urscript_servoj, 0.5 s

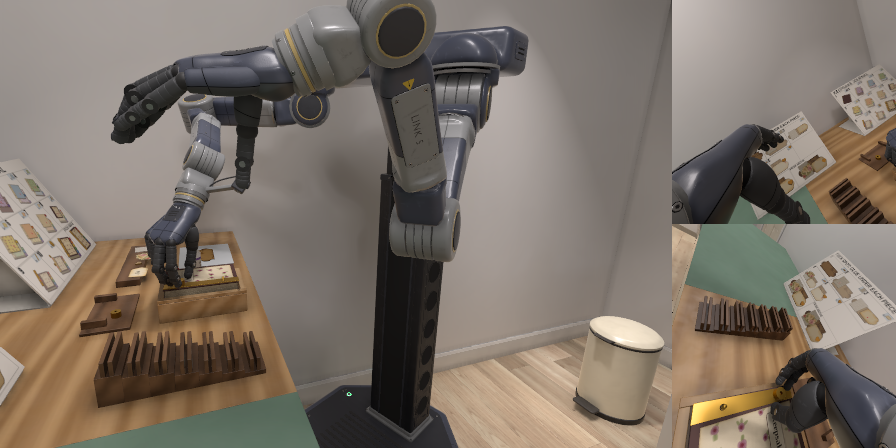R joints 45 85 -112 102 49 -42 51, 501 -118 83, 0 0 -100, 90 45 0, 24, tips 15 27 124, 24 66 126, 6 66 125, -10 40 66, -21 39 59. L joints 20 56 -2 83 58 -93 -22, 599 177 338, 20 -45 -87, -73 52 -44, 96, tips 15 12 123, 21 -106 124, 4 -106 125, -13 -107 122, -28 -104 102. Torso joints 593. Base. Camera 781 568 371, -69 -67 -25, -70 71 2
servoj([0.7845, 1.4757, -1.9580, 1.7792, 0.8614, -0.7285, 0.8935]) # right
rq_move(191) # right
set_thumb([0.015, 0.027, 0.124]) # right
set_index([0.024, 0.066, 0.126]) # right
set_middle([0.006, 0.066, 0.125]) # right
set_ring([-0.010, 0.040, 0.066]) # right
set_little([-0.021, 0.039, 0.059]) # right
servoj([0.3429, 0.9729, -0.0418, 1.4444, 1.0040, -1.6274, -0.3891]) # left
rq_move(0) # left
set_thumb([0.015, 0.012, 0.123]) # left
set_index([0.021, -0.106, 0.124]) # left
set_middle([0.004, -0.106, 0.125]) # left
set_ring([-0.013, -0.107, 0.122]) # left
set_little([-0.028, -0.104, 0.102]) # left
set_torso([0.593])
set_base([0.000, 0.000, 0.0000])

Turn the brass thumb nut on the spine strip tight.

servoj([0.7968, 1.5360, -1.9922, 1.6103, 1.6663, -0.5066, -0.2360]) # right
set_index([0.024, 0.067, 0.126]) # right
set_middle([0.006, 0.067, 0.125]) # right
servoj([0.3415, 0.9690, -0.0410, 1.4460, 1.0022, -1.6264, -0.3913]) # left
set_torso([0.595])
set_base([0.000, 0.000, -0.0001])
